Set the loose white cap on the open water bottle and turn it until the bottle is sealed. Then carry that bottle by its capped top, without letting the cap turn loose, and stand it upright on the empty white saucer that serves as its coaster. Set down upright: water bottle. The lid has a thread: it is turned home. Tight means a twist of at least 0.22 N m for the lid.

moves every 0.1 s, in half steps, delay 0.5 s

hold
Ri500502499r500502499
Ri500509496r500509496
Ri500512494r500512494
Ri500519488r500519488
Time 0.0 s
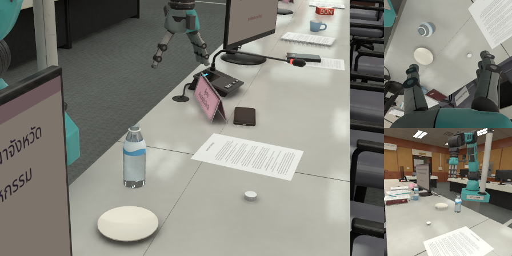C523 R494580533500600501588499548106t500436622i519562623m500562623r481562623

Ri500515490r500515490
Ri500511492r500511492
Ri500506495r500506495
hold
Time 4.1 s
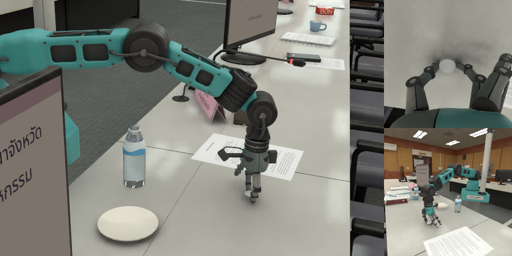C523 R543660520500600500486500599029t500477622i519586609m500520623r481586609

Rt500511497i500495504m500485495r500495504
Ri500495504r500495504
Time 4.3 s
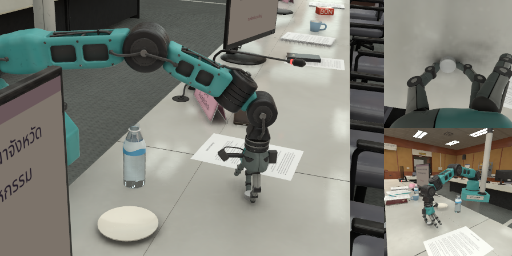C523 R543660520500600500486500599028t500478622i519586609m500520624r481586609

R500496500i500494504r500494504
R500480500i500494504r500494504
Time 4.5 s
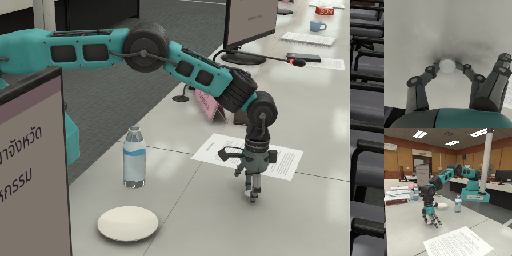C523 R543660520500600500486500599025t500478622i519583611m500519623r481583611

R496458501i500494504r500494504
R482434502
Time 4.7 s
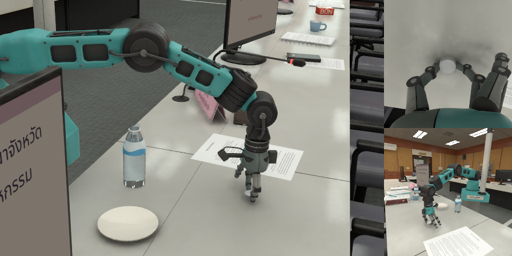C523 R543660520500600500486500599025t500479621i519581613m500519622r481581613

R466416505500498500500
R440416509500490500500
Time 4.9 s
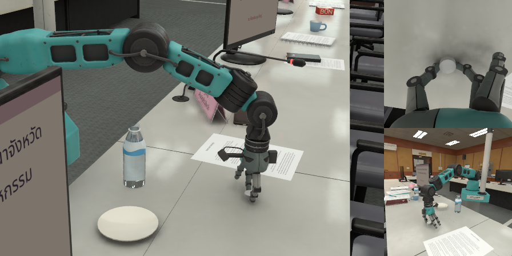C523 R543660520500600500486500599025t500479621i519578615m500519623r481578615

R417428514500482500500
R404436515500480500500
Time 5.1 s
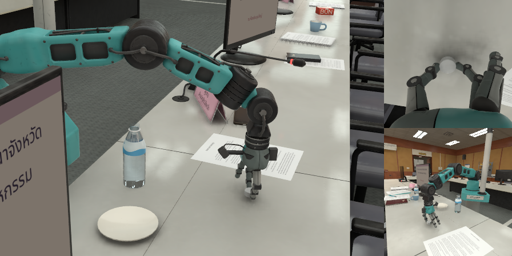C523 R543657520500600500486500599025t500479622i519574618m500519623r481574618

R397442515499482502500
R397442515499482502500
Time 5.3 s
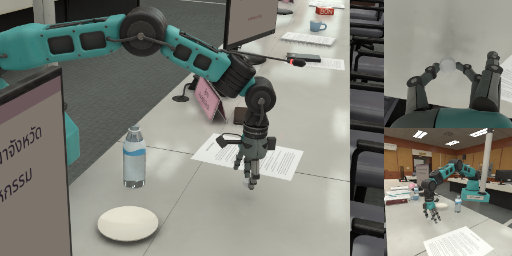C523 R540648521500600500486500599025t500479622i519572619m500519623r481572619

R399444516499482502500
R397444515499482502500
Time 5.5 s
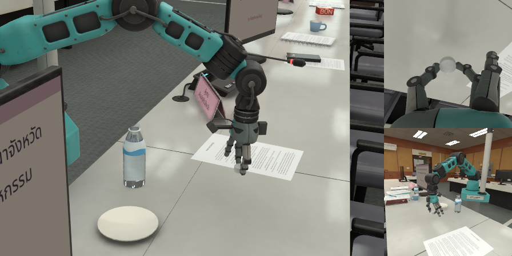C523 R533640522500600500481500598025t500479622i519571620m500519623r481571620

R397444515499482502500
R397448515501482503500
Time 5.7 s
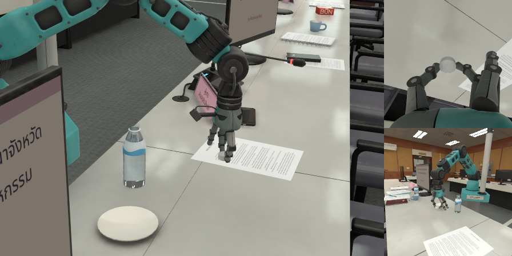C523 R522633523501600500474500597025t500479622i519571620m500519623r481571620

R397456515501480503500
R399476516499482502500
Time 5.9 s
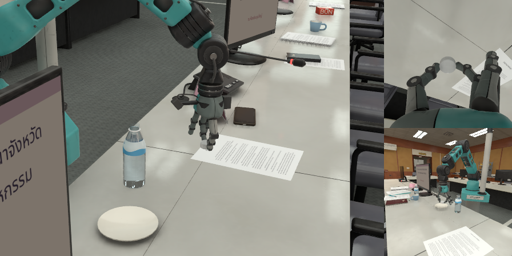C523 R510626525501600500467500595025t500479622i519571620m500519623r481571620

R408496515500488500500
R431508510500492500500
